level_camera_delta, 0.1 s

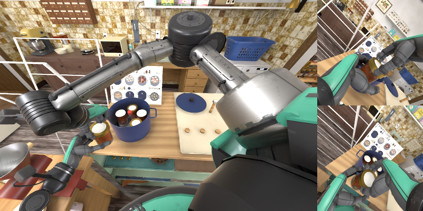R -227 334 234, -1 100 1, -7 -1 100, 60, tips 21 11 125, 22 86 126, 5 87 125, -10 43 56, -22 42 51. L -222 376 232, 78 13 61, 62 1 -78, 84, tips 14 1 124, 21 -98 125, 4 -98 125, -12 -98 122, -28 -95 107. Base. Head -32 42. Camera 598, 1 68 73, 100 -1 0

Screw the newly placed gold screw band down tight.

R508498505500496500485t497532493i499485499m501485498r500500500l501499501 L500504497498500502510t500505500i500497500m500496500r499495500l500495498 B500500500
